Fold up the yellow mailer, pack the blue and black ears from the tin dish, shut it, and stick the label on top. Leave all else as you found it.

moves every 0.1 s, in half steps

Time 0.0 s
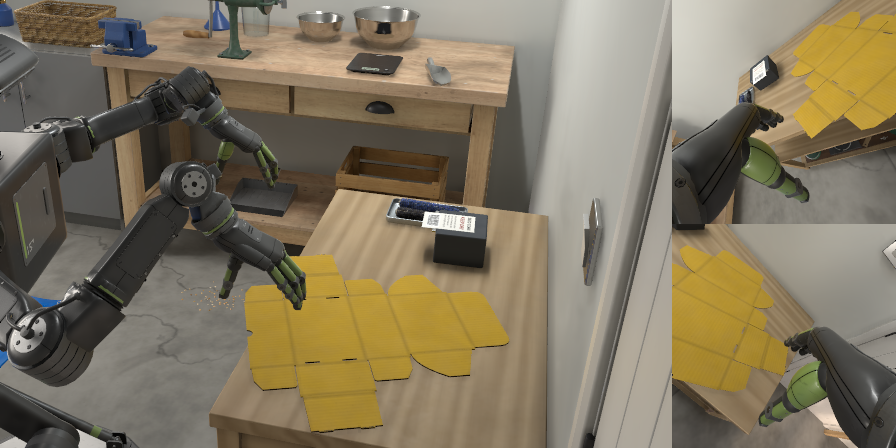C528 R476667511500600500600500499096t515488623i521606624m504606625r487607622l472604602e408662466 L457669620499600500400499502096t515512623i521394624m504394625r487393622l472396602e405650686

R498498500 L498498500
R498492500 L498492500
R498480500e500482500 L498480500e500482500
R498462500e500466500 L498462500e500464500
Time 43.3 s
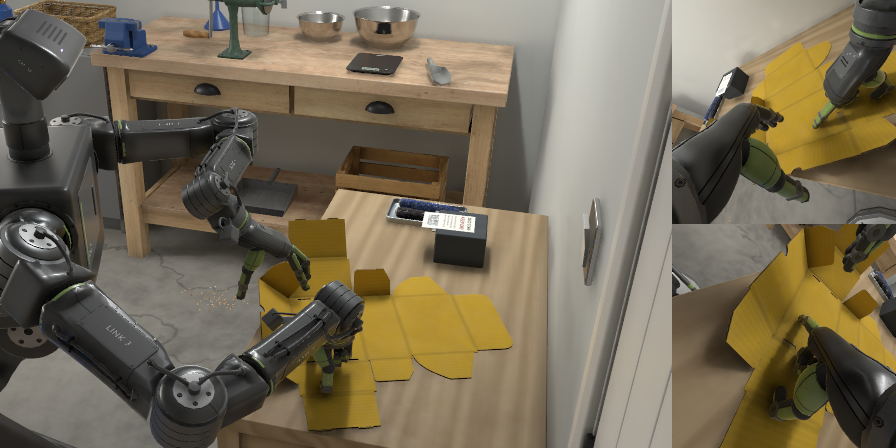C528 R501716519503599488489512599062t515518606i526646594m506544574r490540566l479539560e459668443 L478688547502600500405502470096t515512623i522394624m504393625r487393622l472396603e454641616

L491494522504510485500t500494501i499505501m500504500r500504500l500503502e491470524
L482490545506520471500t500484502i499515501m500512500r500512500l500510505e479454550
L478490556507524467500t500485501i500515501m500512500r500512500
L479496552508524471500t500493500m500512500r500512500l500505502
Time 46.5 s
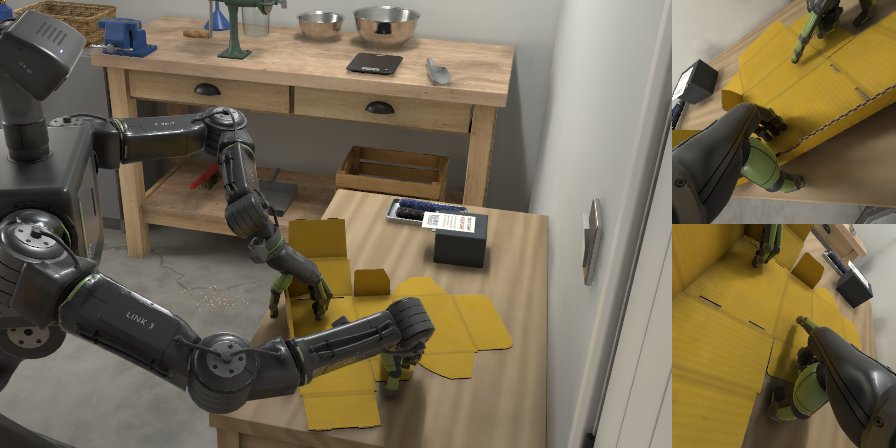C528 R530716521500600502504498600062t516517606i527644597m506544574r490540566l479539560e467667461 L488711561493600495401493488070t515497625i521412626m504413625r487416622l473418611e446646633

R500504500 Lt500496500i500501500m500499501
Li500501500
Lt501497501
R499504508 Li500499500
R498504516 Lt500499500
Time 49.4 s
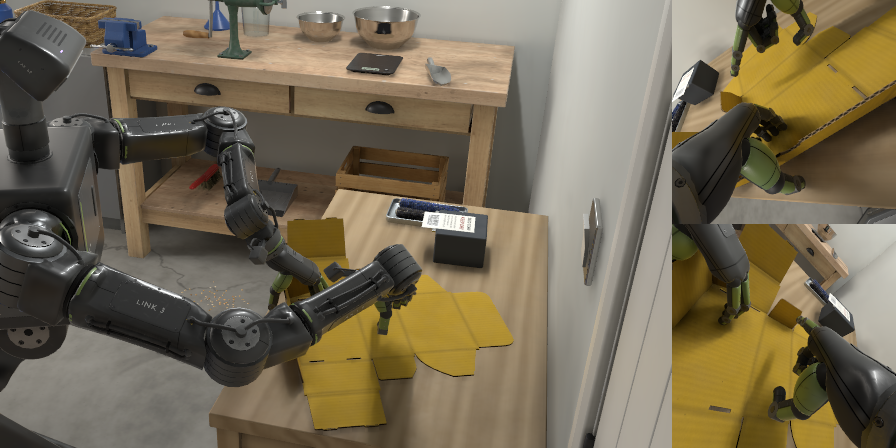C528 R527700546501599510505490599062t516517607i527644597m506544574r490540566l479539560e471664471 L488711561494600496401493488072t515499624i521412626m503412624r487416622l474417611e446647633

R484446421482500501500
R466476394484500502500e480484408
R458490379486502502500e471490395
R454494379486502502500
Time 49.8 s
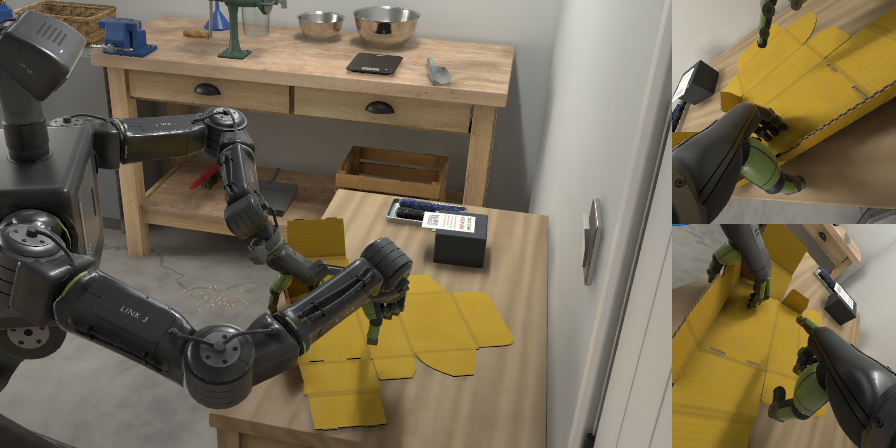C528 R520694523501600499506501600062t516517607i527644597m506544574r490540566l479539560e468659454 L488711561494600496401493487072t515499624i521412626m503412624r487416622l474417611e446646633

R452498382486502504500
R451500384486502504500
R443516389484500502500
R433534399484500502500
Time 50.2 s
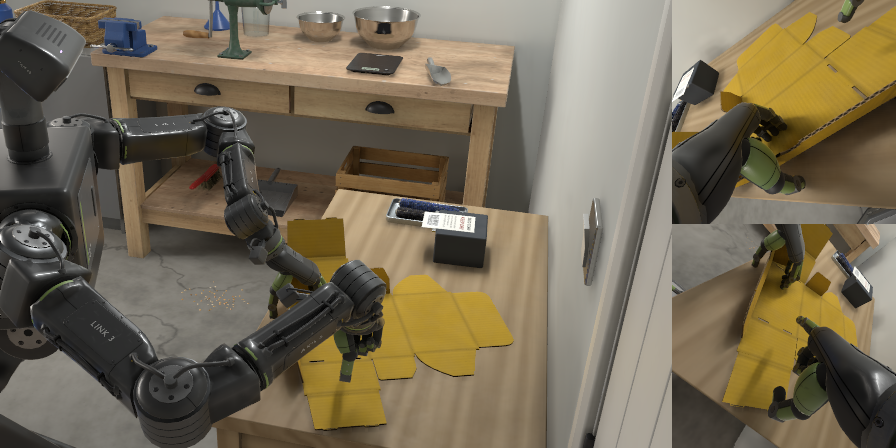C528 R509697499500599488507512599062t516517607i527644597m506544574r490540566l479539560e457658435 L488711561494600496401493487072t515499624i521412626m503412624r487416622l474417611e446647633

R424544408484500502500
R415542419484502502500
R399526444484502502500e428476436
R391510472486502502500e436472449
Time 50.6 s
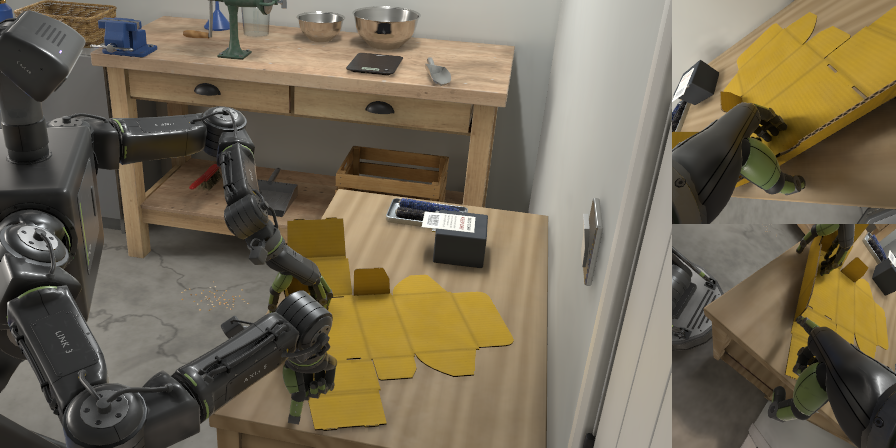C528 R489704483499597476508524597062t516517607i527644597m506544574r490540566l479539560e441656419 L488711561494600496401493487072t515499624i521411626m503412624r487416622l474417611e446647633

R428500490e461480471
R474500500496500503500
L496518503
hold
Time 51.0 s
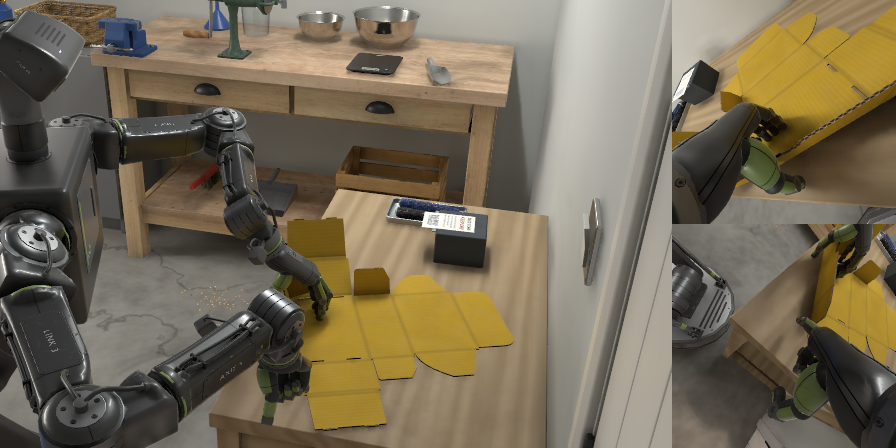C528 R482704482498596474508526596062t516517607i527644597m506544574r490540566l479539560e435654415 L488711561494600496401494488073t515499624i521411626m503411624r487416622l474417611e446647633

hold
hold
R503498504
R505498505
hold
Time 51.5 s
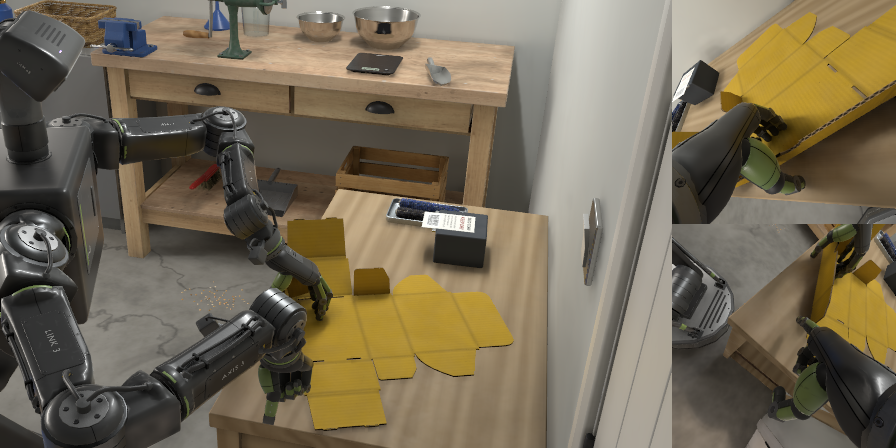C528 R483704483498597474508526596062t516517607i527644597m506544574r490540566l479539560e436654416 L488711561494600496401494488073t515499624i521411626m503412624r487416622l474417611e446647633

hold
R502500502
hold
R500480502502500500500
R500434502506500499500
R502392502508498501500
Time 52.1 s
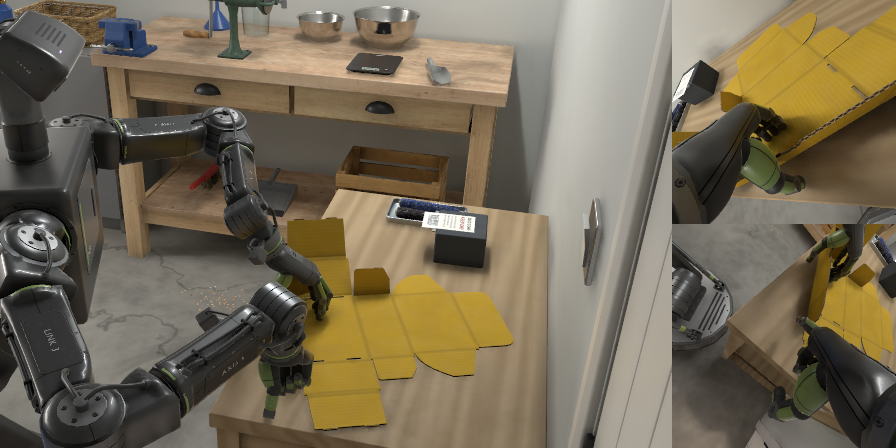C528 R483698483499597476508524597062t516517607i527644597m506544574r490540566l479539560e436652415 L488711561494600496401494488073t515499624i521411626m503412624r487416622l474417611e446647633

R502378502510498501500
R514388512510498501500
R541412534512498500500
R569442557512496500500e573498554
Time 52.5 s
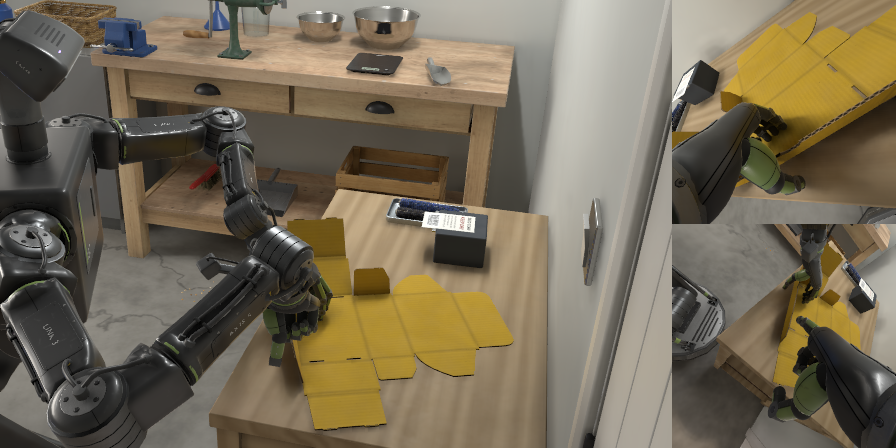C528 R487675486499599484506516599062t516517607i527644597m506544574r490540566l479539560e442649419 L488711561494600496401494487073t515499624i521411626m503411624r487416622l474417611e446647633

R587474570510496501500e579502567
R594494575510498499500e575502574
R596502577510498499500e570506581
R596500575510498499500
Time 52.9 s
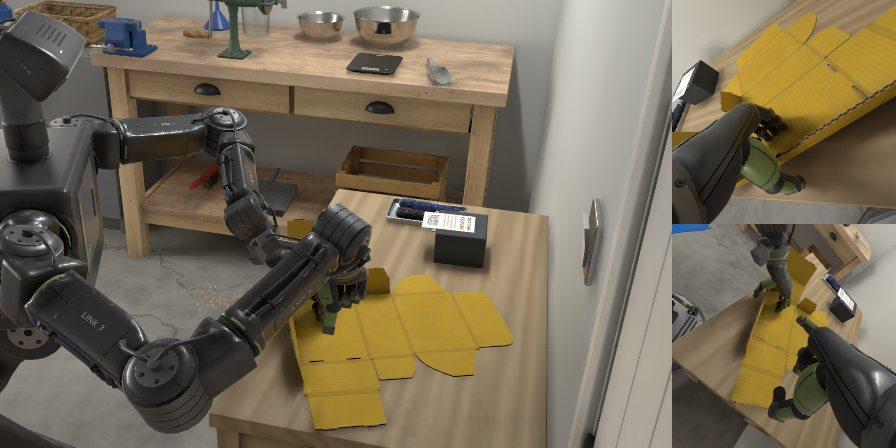C528 R506671501499600492504508600062t516517607i527644597m506544574r490540566l479539560e458649434 L488711561494600496401494488072t515499624i521411626m503412624r487416622l474417611e446647633

R596500577510498499500
R594506575510498497500
R589518572510498497500
R577542559508498497500
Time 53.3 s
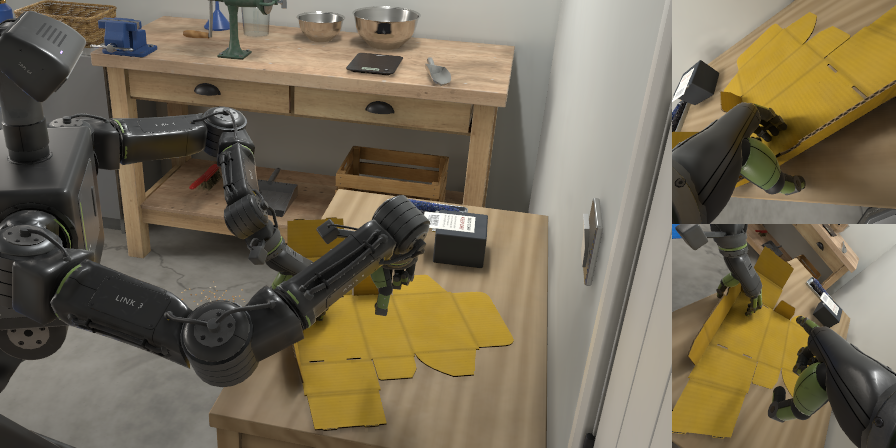C528 R526673517499600500502500600062t516517607i527644597m506544574r490540566l479539560e470648455 L488711561494600496401493488072t515499624i521411626m503412624r487416622l474417611e446647633

R548580537
R522612515
R508624501e488554498
R502622500e488550498
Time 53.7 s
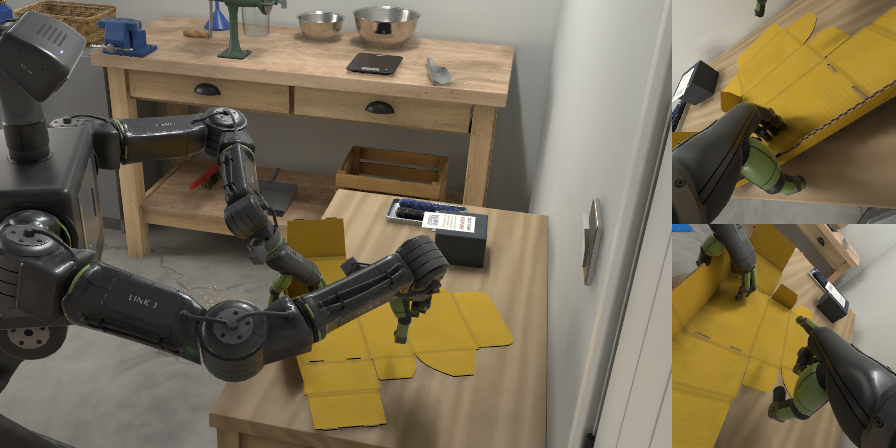C528 R532694522499600501502499600062t516517607i527644597m506544574r490540566l479539560e471656463 L488711561494600496401493488072t515499624i521411626m503412624r487416622l474417611e446647633

R500620498
R498606500
R500568500
R500532500
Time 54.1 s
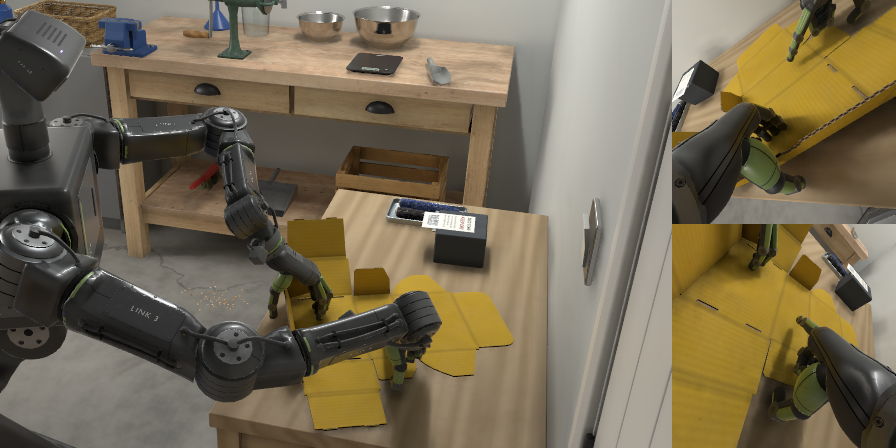C528 R532715522500600501502499600062t516517607i527644597m506544574r490540566l479539560e469665465 L488711561494600496401493488072t516499624i521411626m503412624r487416622l474417611e446646633

R500510500
hold
hold
R497504510
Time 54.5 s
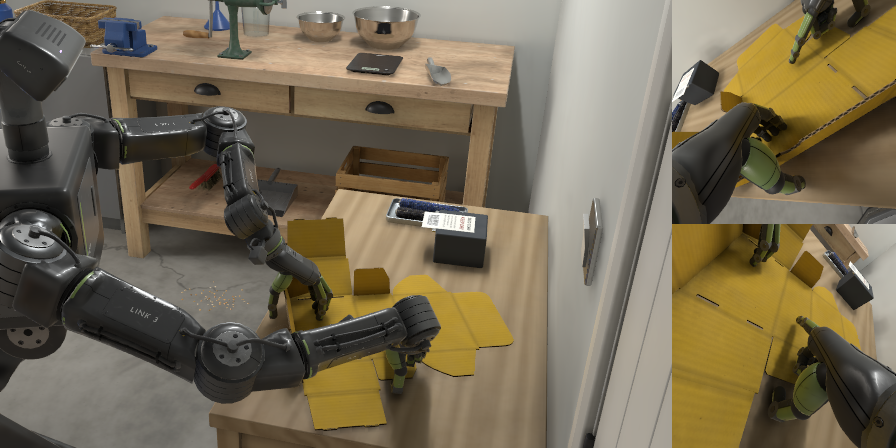C528 R533716522500600501502499600062t516517606i527644597m506544574r490540566l479539560e469666465 L488711561494600496401493488072t516499624i521411626m503412624r487416622l474417611e446647633

R497504519
R494504527
R494500529504500499500
R495490523516500500500
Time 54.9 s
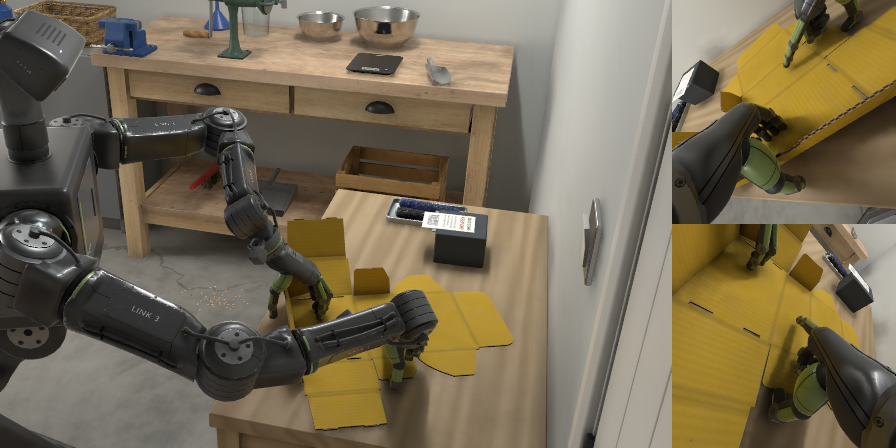C528 R532715526501600503502497600064t515515607i527644597m506544574r490540566l479539560e469666466 L488711561494600496401493487072t515499624i521411626m503412624r487416622l474417611e446647633

R495478519531500502500
R494468517536500501500
R493464519532498499500
R491466522
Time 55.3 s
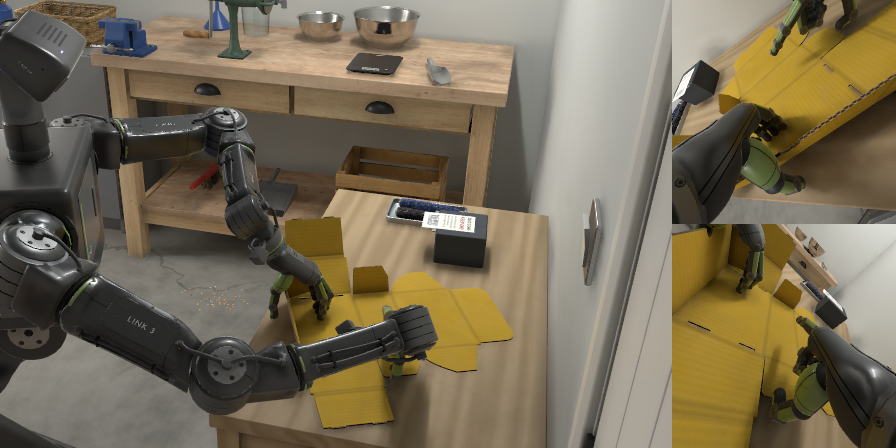C528 R532710530501597525501475597063t515516607i527644597m506544574r490540566l479539560e467670463 L488711561494600496401494487073t515499624i521411625m503412624r487416622l474417611e446646633

R493470521500500500500
R497472521488502500500
R496474529480502501500
R492472542476500501500e520462529
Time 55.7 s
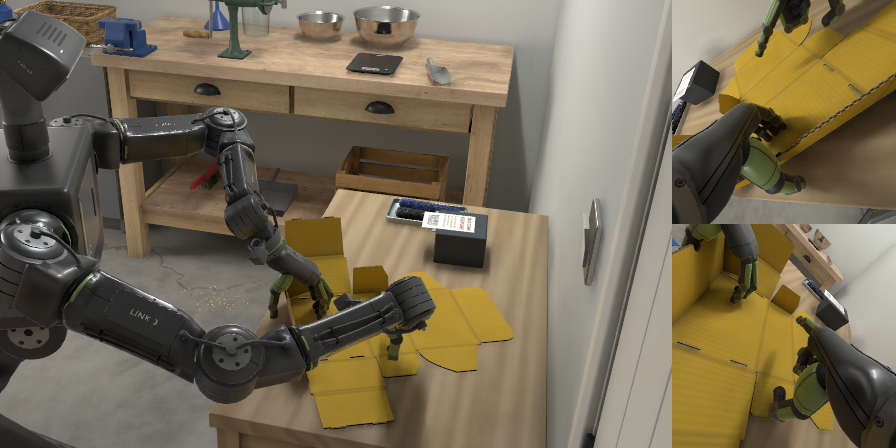C528 R531704535501599515502485599062t516517607i527644597m506544574r490540566l479539560e469667465 L488711561494600496401494487073t516499624i521410625m503412624r487416622l474417611e446647633

R490474554478500501500e520464540
R491490560488500500500e512480541
R491508560500500500500
R491524552510500499500
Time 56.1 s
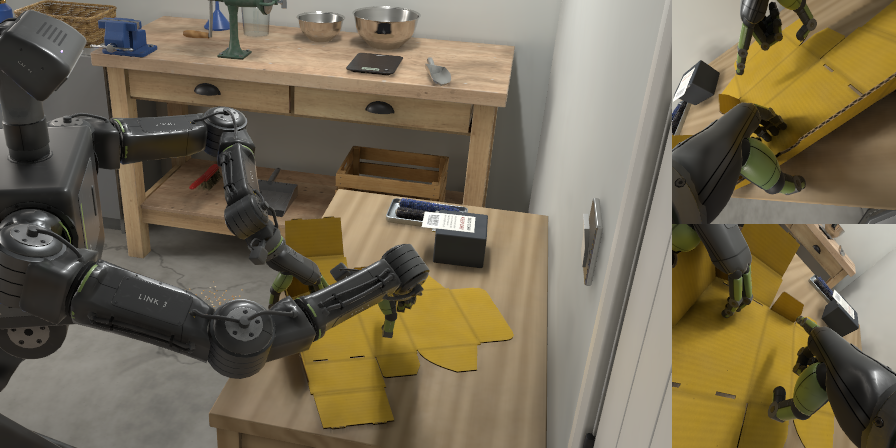C528 R529704547500600509502491600062t516517607i527644597m506544574r490540566l479539560e472662473 L488711561494600496401494487073t516499624i521410625m503411624r487416622l474417611e446646633

R492534542516500500500
R494540527514500500500
R496536517512500498500
R499522508
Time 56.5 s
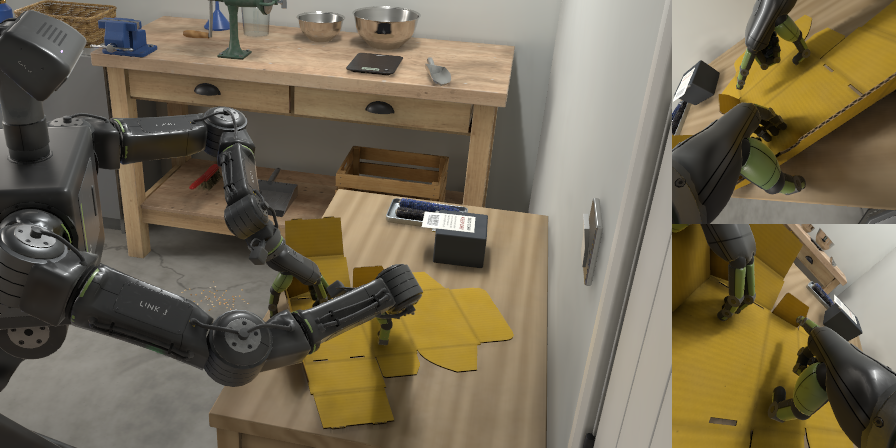C528 R528711553501598518502482598062t516517607i527644597m506544574r490540566l479539560e470668476 L488711561494600496401494487073t516499624i521410625m503411624r487416622l474417611e446646633

R500504500502500500500
R501472492494500501500
R503446481488500500500
R506426469484500500500
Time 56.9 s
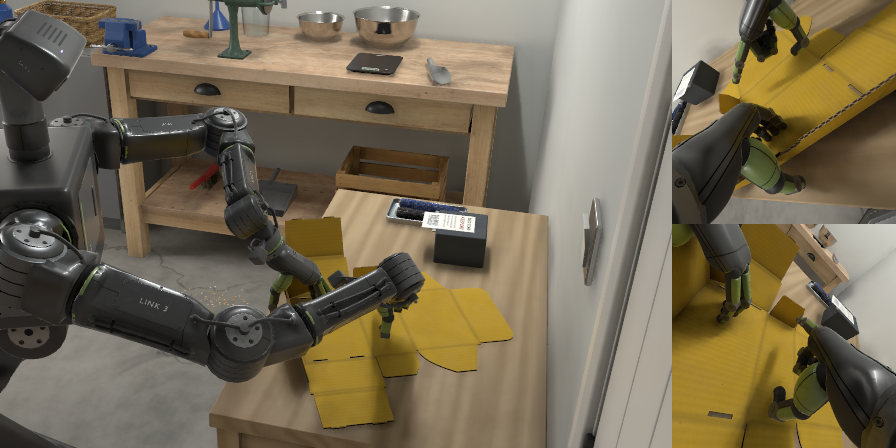C528 R528704550501599513502487599062t516517607i527644597m506544574r490540566l479539560e471666476 L488711561494600496401494487073t516499624i521410625m503412624r487416622l474417611e446646633

R503422451484500500500
R486446421484500500500
R468476393484502502500e484486405
R458492379484502502500e472494393
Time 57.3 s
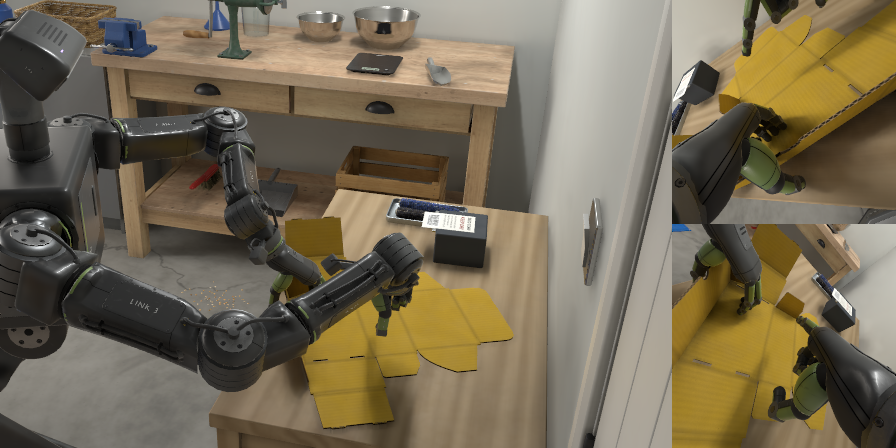C528 R524695531501600501503499600062t516517607i527644597m506544574r490540566l479539560e471659463 L488711561494600496401494487073t516499624i521410625m503411624r487416622l474417611e446646633

R458492377486502502500e465492396
R456496379486502502500
R455500383484500502500
R446516391484500502500
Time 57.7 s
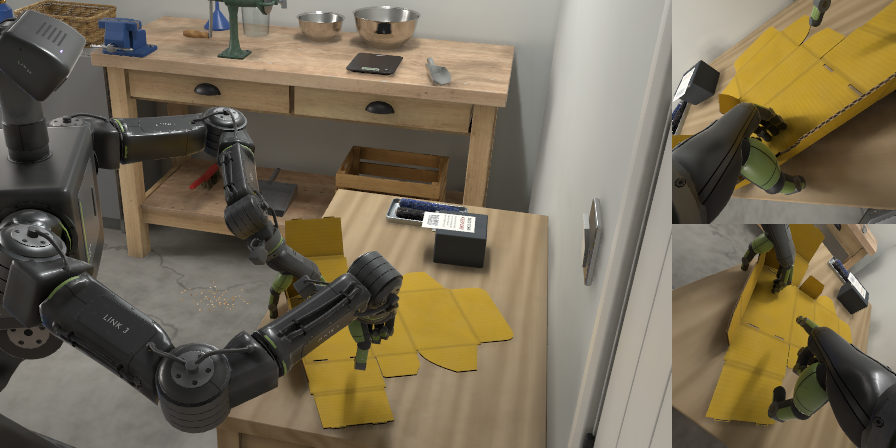C528 R515695505501600490504510599062t516517607i527644597m506544574r490540566l479539560e462658442 L488711561494600496401494487073t516499624i521410625m503411624r487416622l474417611e446646633

R437532398486502502500
R426544406484502502500
R417542417484502502500
R399528444484502502500
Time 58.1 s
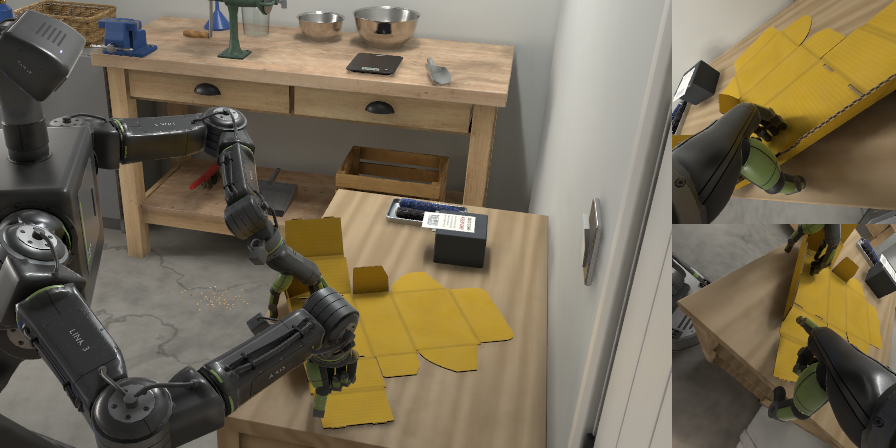C528 R498703486500598479506521598062t516517607i527644597m506544574r490540566l479539560e447658425 L488711561494600496401494487073t516499624i521410625m503411624r487416622l474417611e446647633

R390510470486500502500
R426500489492500501500
R473498498
Lt500497501
